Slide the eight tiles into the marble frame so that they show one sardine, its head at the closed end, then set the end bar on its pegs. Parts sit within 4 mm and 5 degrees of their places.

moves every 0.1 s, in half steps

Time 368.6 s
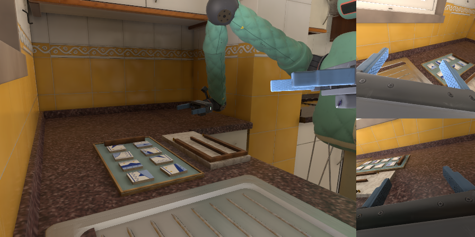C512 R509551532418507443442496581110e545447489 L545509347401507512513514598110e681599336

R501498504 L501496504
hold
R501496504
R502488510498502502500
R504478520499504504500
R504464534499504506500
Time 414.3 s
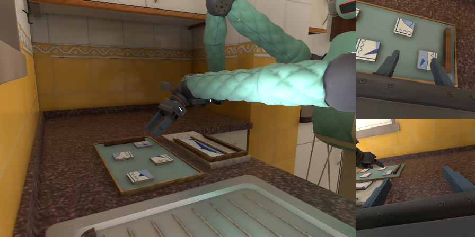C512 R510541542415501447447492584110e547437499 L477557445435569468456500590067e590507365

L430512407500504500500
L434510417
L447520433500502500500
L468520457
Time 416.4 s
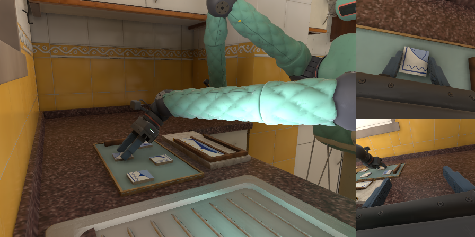C512 R510540542415501447447493584110e548438498 L458568425435569470458500591054e592516362

hold
hold
L504482499
L504466501
L509452504
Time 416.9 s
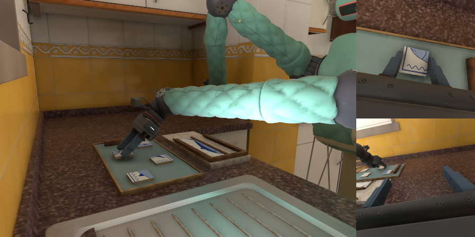C512 R510540542415501447447493584110e548438498 L458567425435569470458500591054e592514362

L517450513500498500500
L539454533
L560466558e492488512
L579480575500498500500e494496511
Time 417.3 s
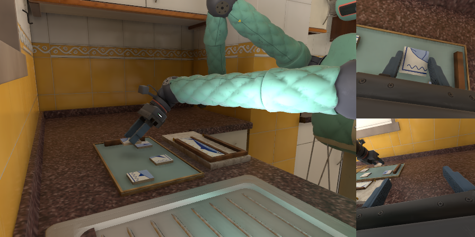C512 R510540542415501447447493584110e548438498 L466557432435569469457500591054e592509361

L589490585e488502521
L596496592500496500500e488506523
L596500592e483512532
Re496502499 L596494592500496500500e482508534
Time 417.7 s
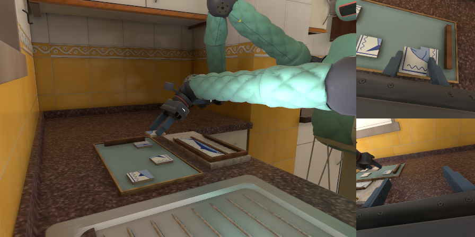C512 R510540542415501447447493584110e547437498 L484556451435569468456500590054e590509364

L596500592e481514538
L596508592e479520542
L591508587500496500500e478514547
L584516580
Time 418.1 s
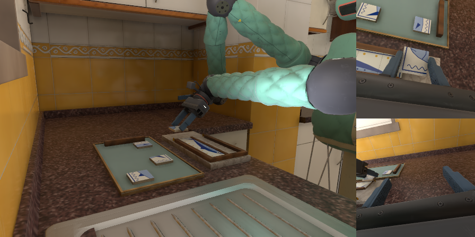C512 R510540542415501447447493584110e548438498 L501557468435569467455500589054e586510372

L574522570e480506546
L549518544e486484533
L524510522e491480520
L511506506e496496511
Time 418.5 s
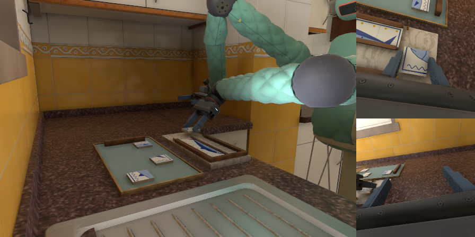C512 R510540542415501447447493584110e548438498 L514561480436569466453500588054e583507379

Le499506504
hold
hold
hold
